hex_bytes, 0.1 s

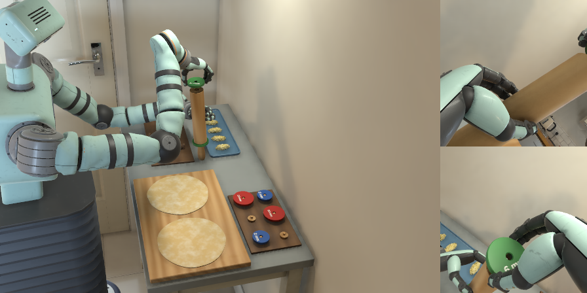R -54 666 1354, -3 95 32, 93 -9 35, 51, tips 13 7 105, 17 71 106, 4 71 105. L -42 800 1364, -11 -26 -96, -99 7 10, 39, tips 14 -13 105, 18 -64 105, 3 -64 106. Base. Camera 979, 2 56 83, 100 -3 0

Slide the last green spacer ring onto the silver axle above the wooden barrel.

7F58068188008008008CC800800800800800800800800800800800800800800800B45800800800800800800800800800800800800
